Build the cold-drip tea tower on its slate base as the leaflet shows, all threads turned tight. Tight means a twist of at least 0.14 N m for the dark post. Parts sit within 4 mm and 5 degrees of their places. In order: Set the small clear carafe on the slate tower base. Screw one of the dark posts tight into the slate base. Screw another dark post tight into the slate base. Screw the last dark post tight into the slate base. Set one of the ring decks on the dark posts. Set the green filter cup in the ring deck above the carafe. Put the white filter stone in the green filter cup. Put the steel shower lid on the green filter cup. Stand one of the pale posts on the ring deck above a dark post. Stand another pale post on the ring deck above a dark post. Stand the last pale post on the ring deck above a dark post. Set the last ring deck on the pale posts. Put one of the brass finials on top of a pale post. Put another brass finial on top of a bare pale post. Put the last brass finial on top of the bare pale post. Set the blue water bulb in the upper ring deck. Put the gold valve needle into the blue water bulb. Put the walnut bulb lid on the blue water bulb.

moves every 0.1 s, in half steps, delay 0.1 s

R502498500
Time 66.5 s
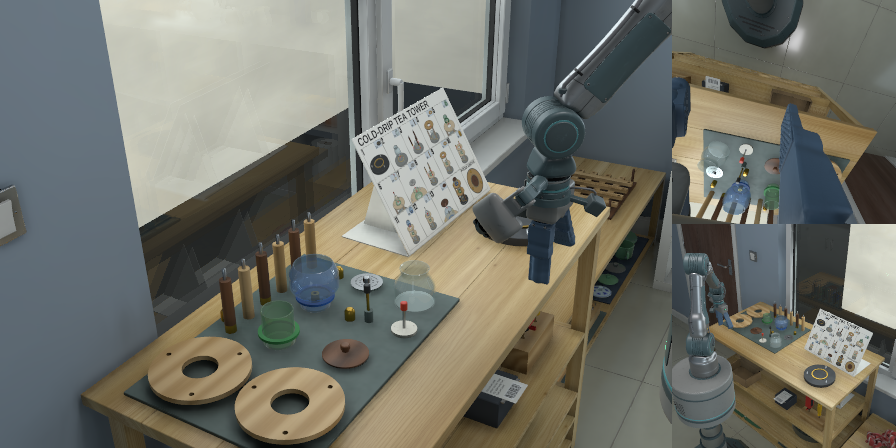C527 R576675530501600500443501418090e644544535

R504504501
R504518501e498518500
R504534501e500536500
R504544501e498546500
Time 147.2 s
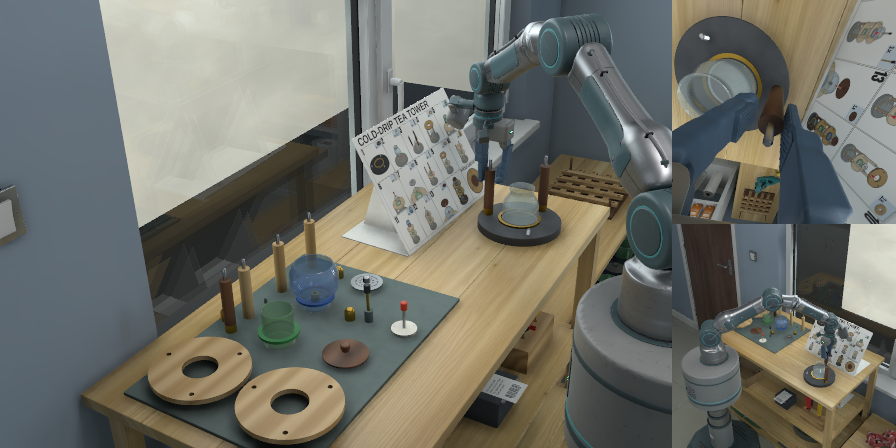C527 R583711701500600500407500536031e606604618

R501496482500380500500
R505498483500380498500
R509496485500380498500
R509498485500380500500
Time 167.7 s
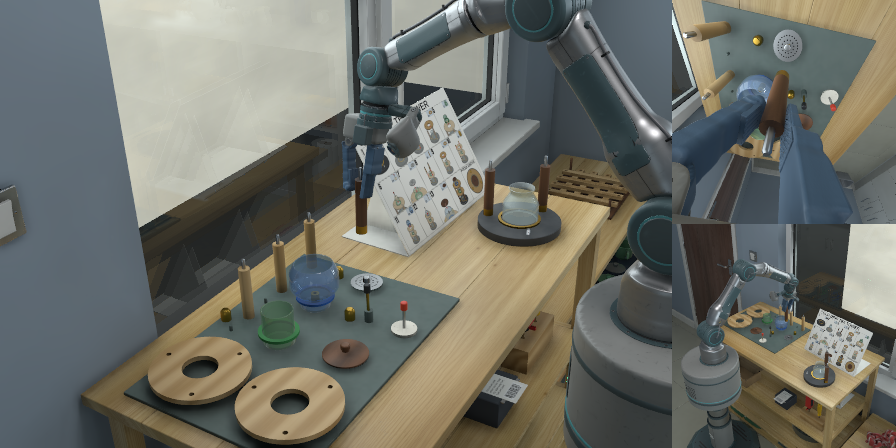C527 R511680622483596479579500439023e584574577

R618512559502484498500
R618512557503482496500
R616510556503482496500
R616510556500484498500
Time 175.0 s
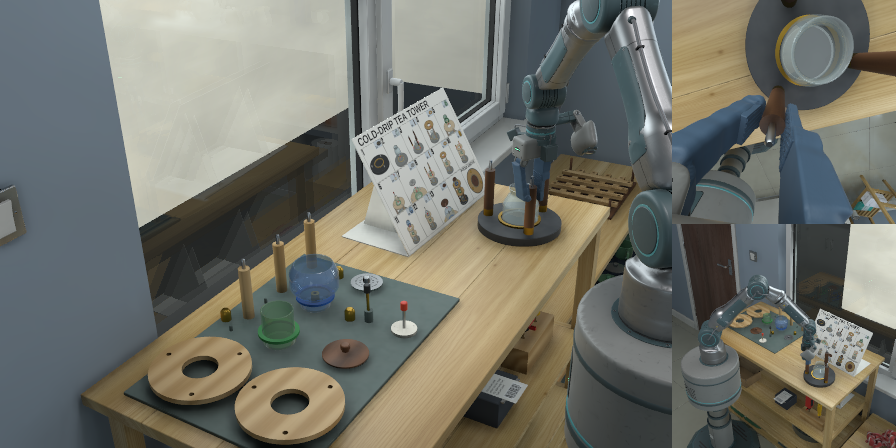C527 R607710673500600500591500542022e619581603

R498496500502500500510
R500496500502500500508
R500496502500492500500
R497496506500450498500
R495498507500404498500
R491498507502382500500
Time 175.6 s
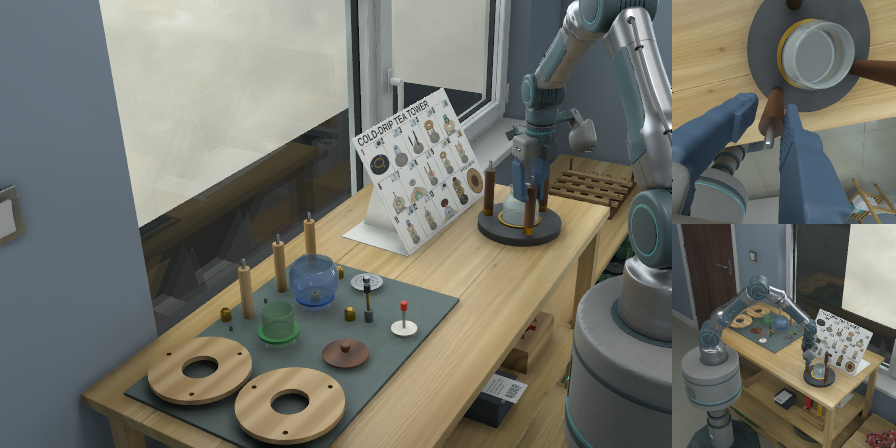C527 R607710674500600500584500555031e619582604

R489498504500380500500
R488496500500380500500
R486496498500378500500
R487496496502378500500
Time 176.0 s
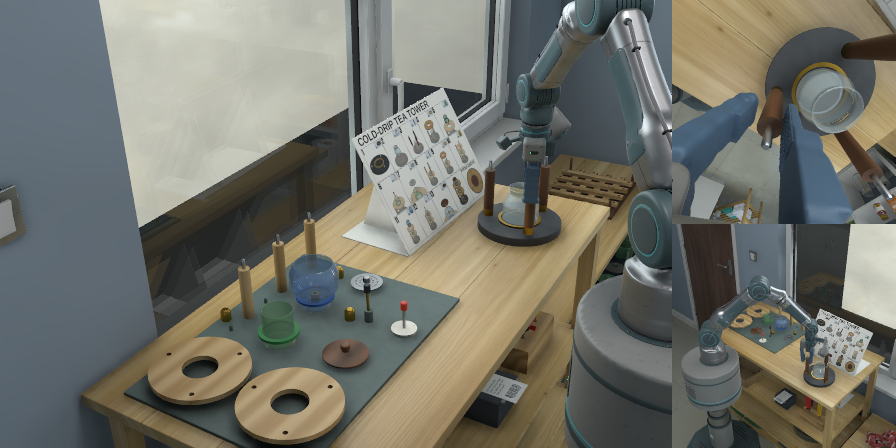C527 R604710675500600499500501600031e617583605

R487496492502380500500
R490496488500380500500
R492496486500380500500
R494498485500380500500
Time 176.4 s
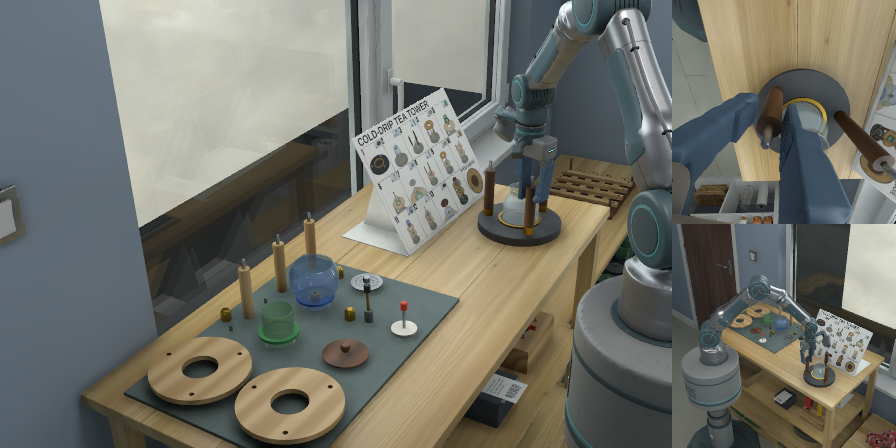C527 R602710674500600500421500562031e616582603

R497498483500380500500
R499498484500380500500
R501498484500380500500
R505496485500378500500
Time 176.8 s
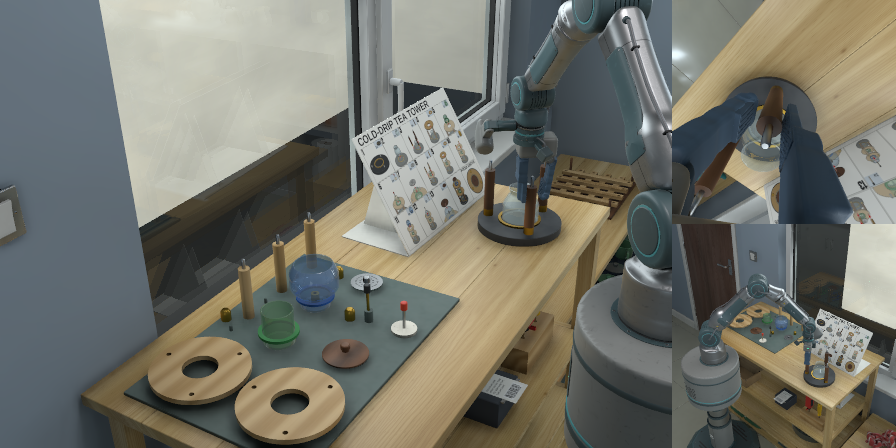C527 R601710671500600500401500489031e616581602

R508496487500378500500
R512496488500380500500
R514498490500380498500
R515498494500380498500
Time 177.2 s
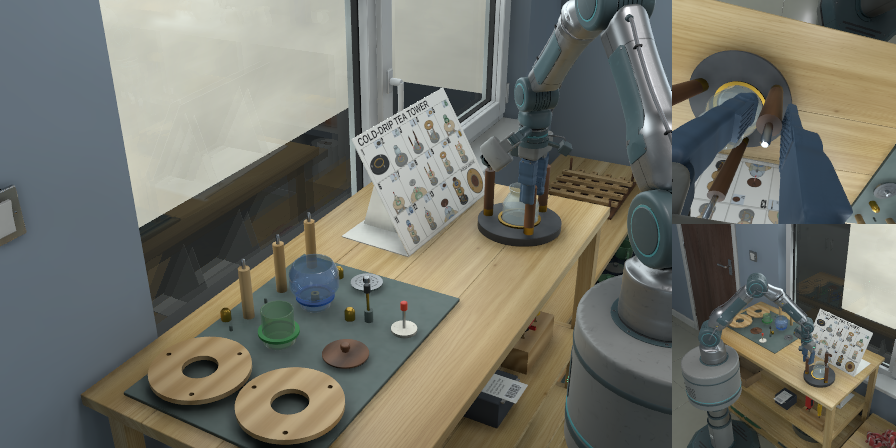C527 R603710669499600500457500410031e617579601

R515498496500380498500
R514498498498380498500
R514496502500380498500
R511498506500378500500
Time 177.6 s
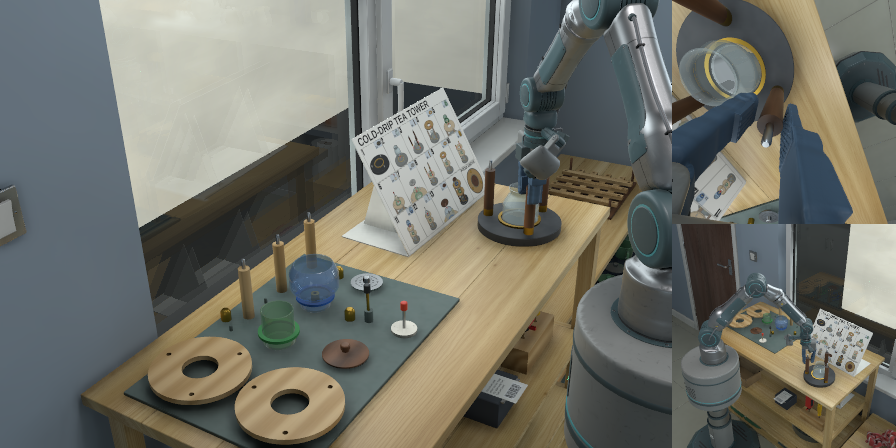C527 R606710669500600500543500410031e618579601

R507496507500386500469
R503498505500430498500
R500496500500484498500
R497496495500548500500
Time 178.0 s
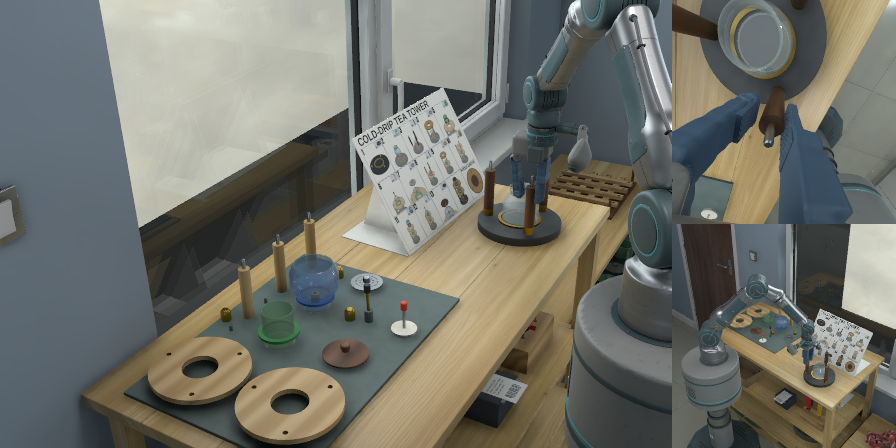C527 R607710670500600500589500454023e619580602

R493498491502594500500
R491498490502616500500
R489498492500622502500
R489498494500622502500
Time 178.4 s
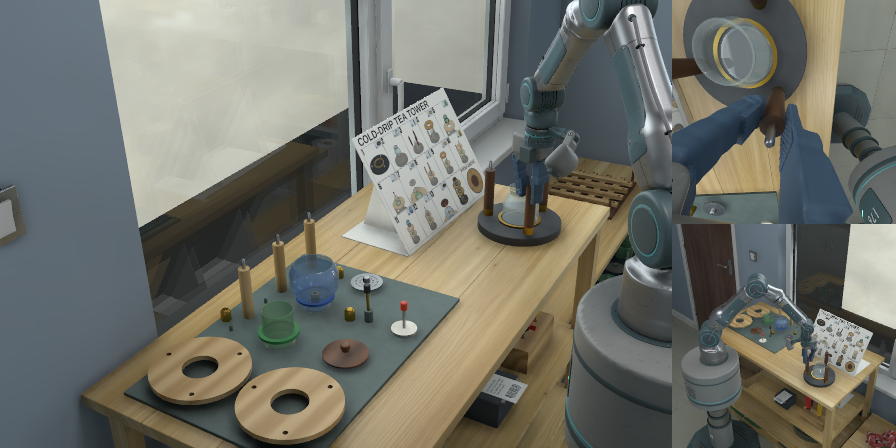C527 R606710669501600500550500414023e618580601

R488498498502620502500
R488496500501620504500
R489496502501620504500
R489496504502622502500
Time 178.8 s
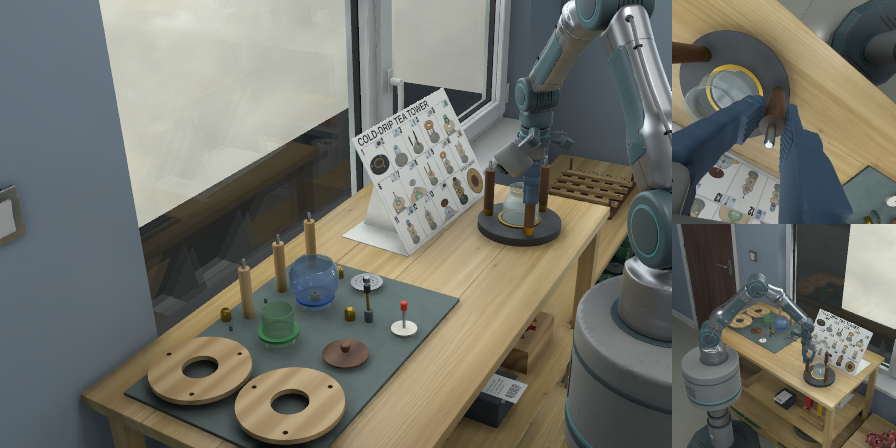C527 R603710669501600499464500407022e617580601

R491496505502622502500
R495496507502620502500
R497496508502620502500
R499496508502620502500
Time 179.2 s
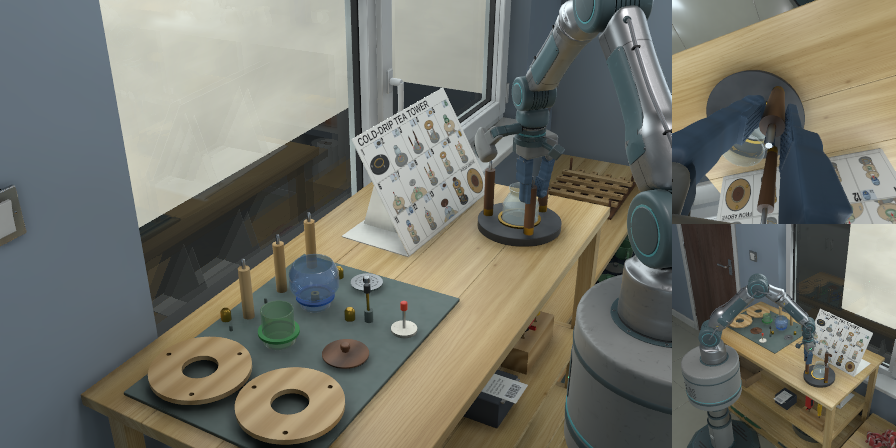C527 R602710671500600499405500470022e616581602

R501496508502622500500
R503496507502622500500
R505496505502620500500
R508496503502620500500
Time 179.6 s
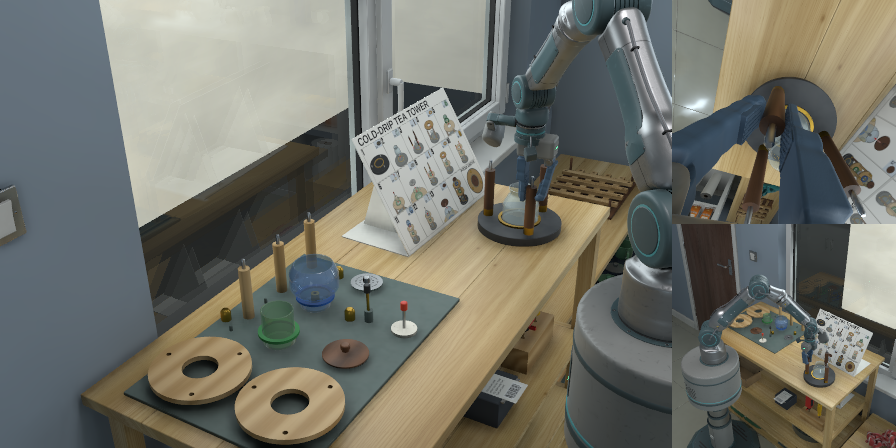C527 R602711674500600499424501565022e616582604

R510496502502622500500
R510496500502622500500
R511496498502622500500
R509496495502622500500
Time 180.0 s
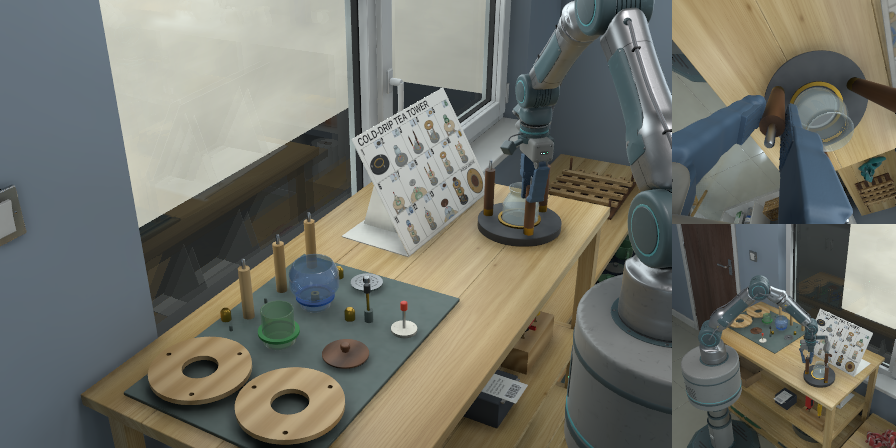C527 R605711675500600499503501600022e618582604

R509496493502620500500
R508496491502620500500
R506496489500614500500
R503496492500572500500
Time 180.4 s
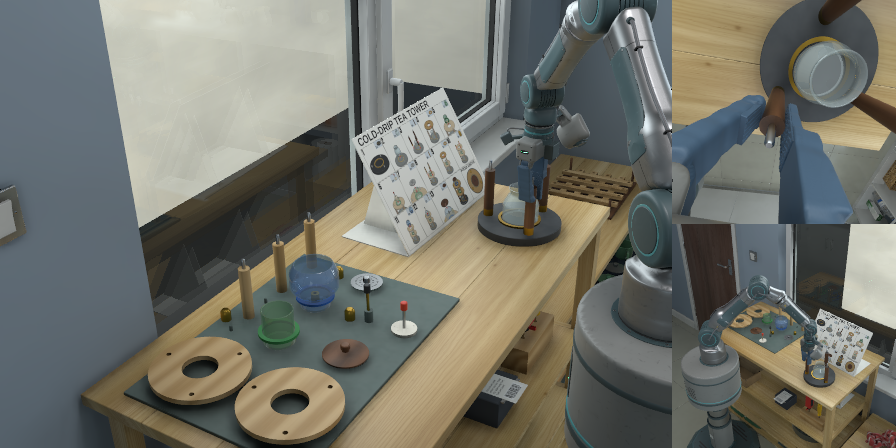C527 R607711674500600500573500569022e619582604

R501496496500526500500
hold
hold
R500496498500500500510
R502496500500492500508
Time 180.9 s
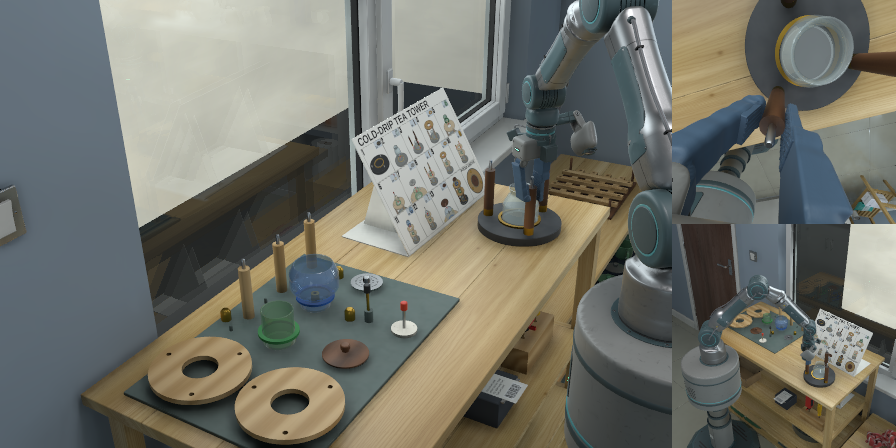C527 R607711673500600500591500542022e619581603

R499496504500450498500
R495498507500404498500
R491498507500382500500
R489496504500378500500
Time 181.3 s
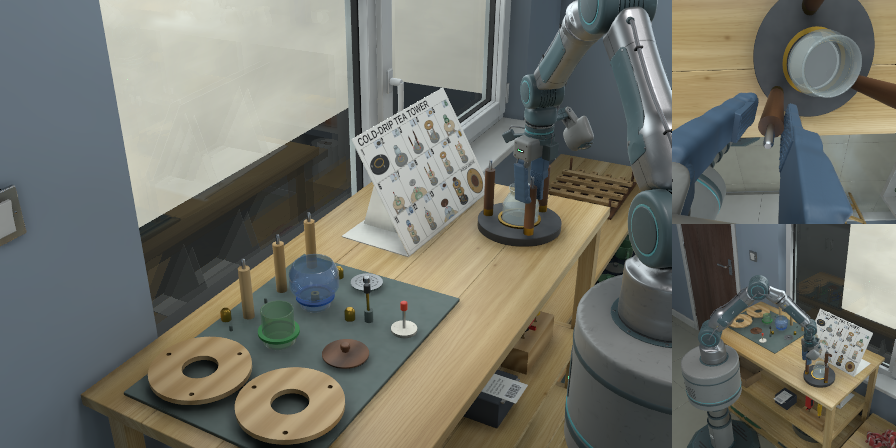C527 R607711674501600500571500571031e618582604

R488496500502380500500
R486496498502380500500
R487496496500380500500
R487498494500378500500
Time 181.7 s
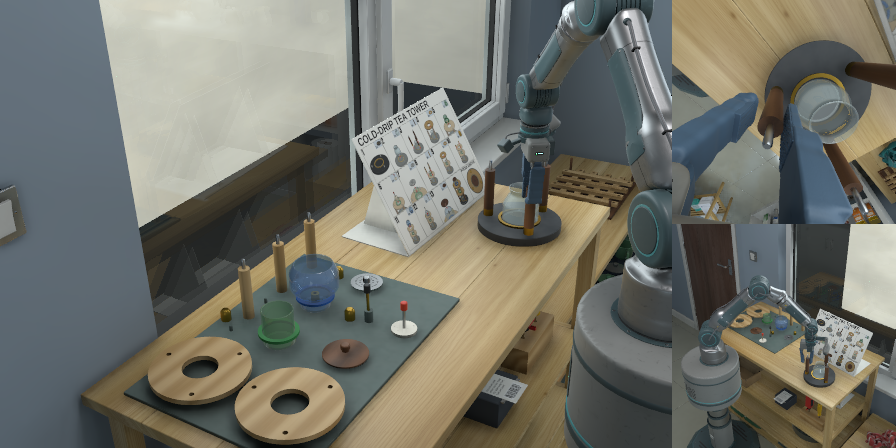C527 R604711675500600500489500599031e617583604

R488498490500380500500
R490496486502380500500
R494496485502380500500
R497498483500380500500
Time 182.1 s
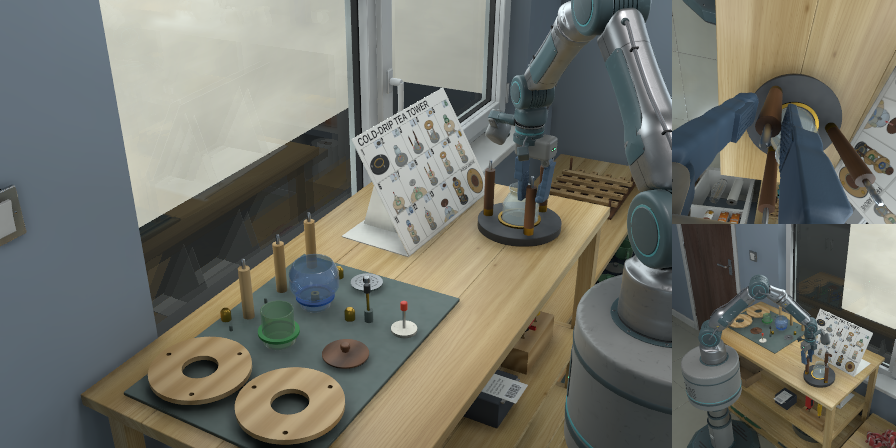C527 R601711674500600500415500553031e616582604

R499498484500380500500
R503498482500378500500
R507496483500378498500
R508496487500380498500
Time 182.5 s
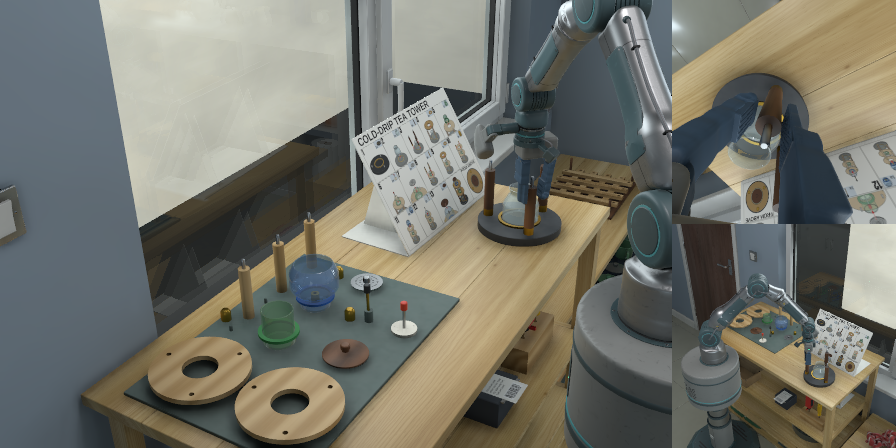C527 R601711671500600500406500467031e616581602

R510498490498380500500
R514498490498380500500
R515498492500380500500
R515496496500380498500
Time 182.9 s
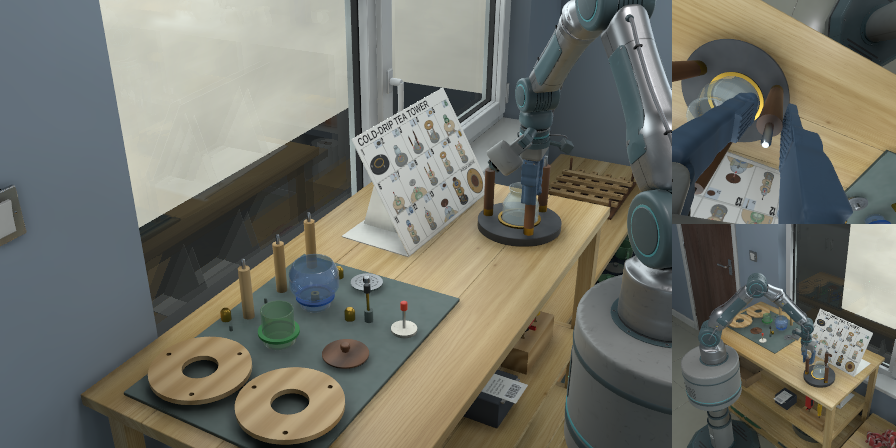C527 R604711668500600500478500402031e617579601

R514496500500380498500
R514498502500378498500
R511498506500378500500
R507498507500388500469
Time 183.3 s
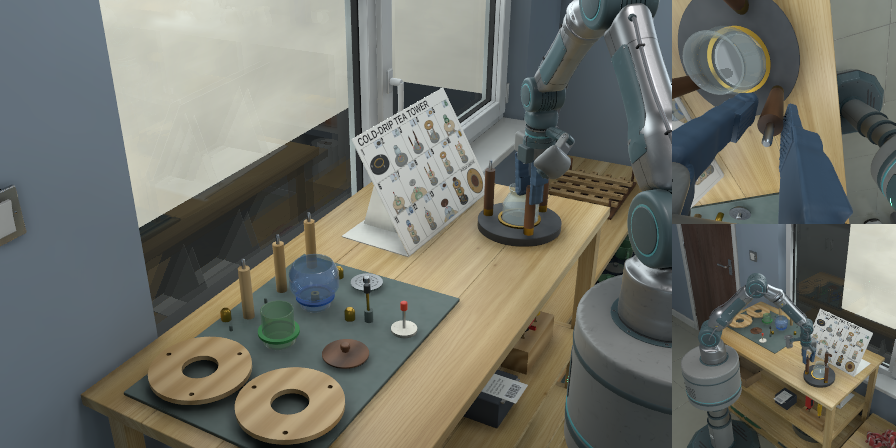C527 R606711669500600500553500415031e618579601

R503496505500430498500
R500496500500484498500
R497496495500546500500
R493496491502594500500
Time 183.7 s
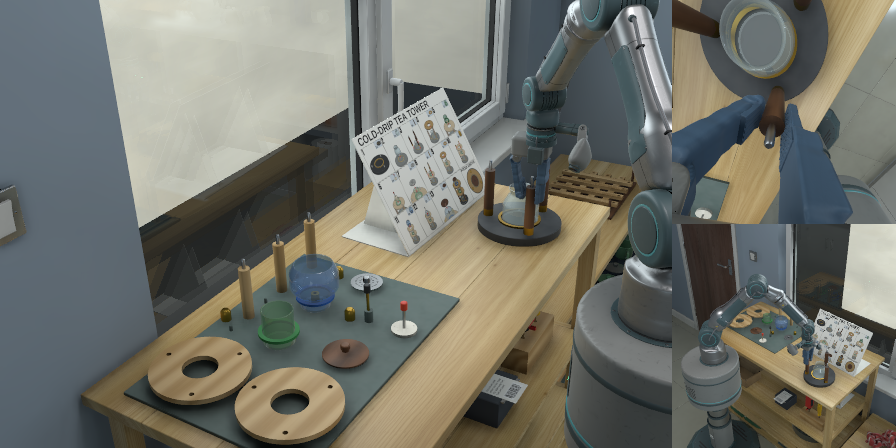C527 R607711670500600499588499453023e619580602

R491496490502616500500
R489496492500622502500
R489496494500622502500
R488496498502620502500
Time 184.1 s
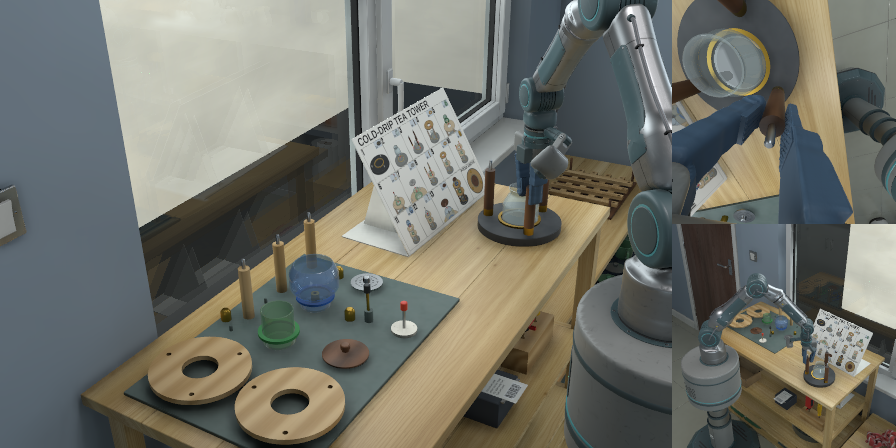C527 R605711669501600500530499404023e618580601

R488496500502620502500
R489496502502620502500
R491496505502620502500
R491496505504622503500
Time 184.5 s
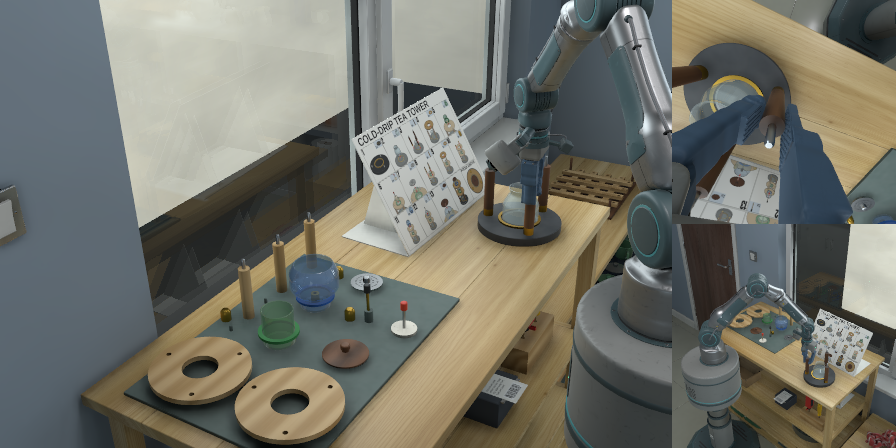C527 R603711670501600499435500424022e616581602

R495496507504622503500
R497496508502620502500
R499496508502620502500
R501496508502622502500
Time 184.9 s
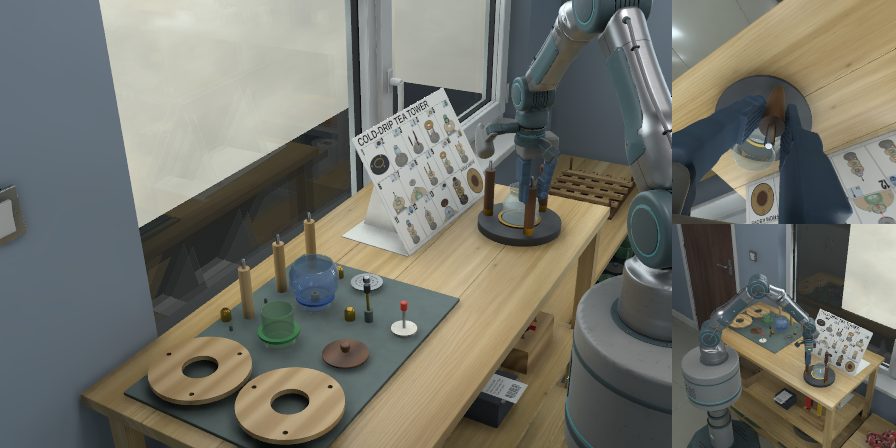C527 R602711672500600499400500492022e616581603

R503496507502622500500
R505496505502620500500
R508496503502620500500
R510496502502622500500
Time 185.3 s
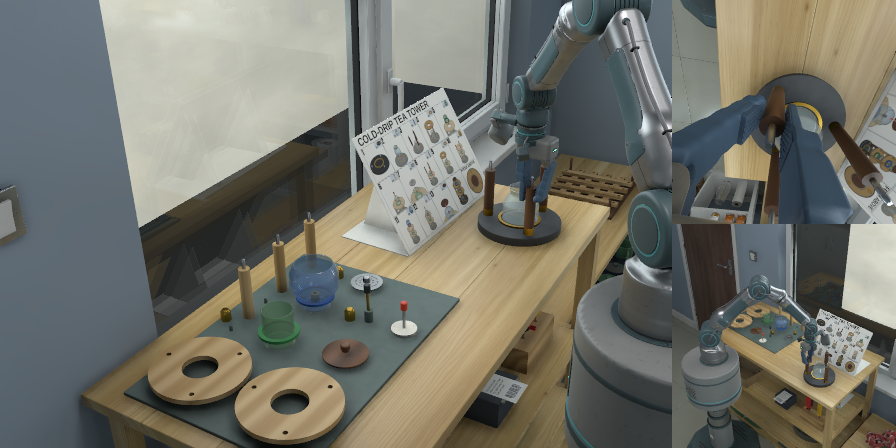C527 R603711674500600499432501573022e616583604

R510496500502622500500
R511496498502622500500
R509496495502622500500
R509496493502620500500
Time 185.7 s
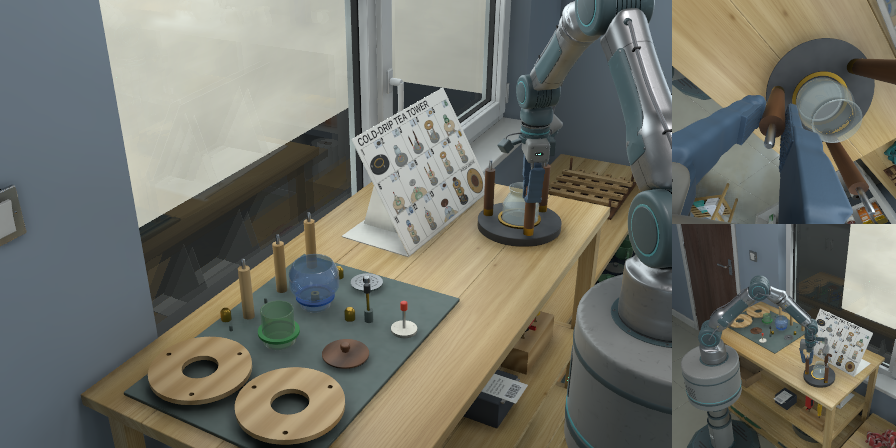C527 R605711675500600499526501597022e618583604

R508496491502620500500
R506496489502614500500
R503496492502572500500
R501496496500526500500
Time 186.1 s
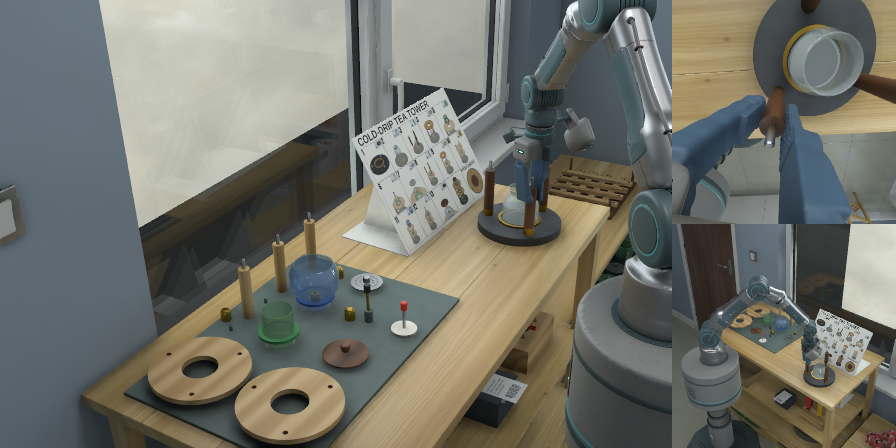C527 R607711673500600500585500552022e619582604

hold
hold
R500496498500500500510
R502496500500492500508
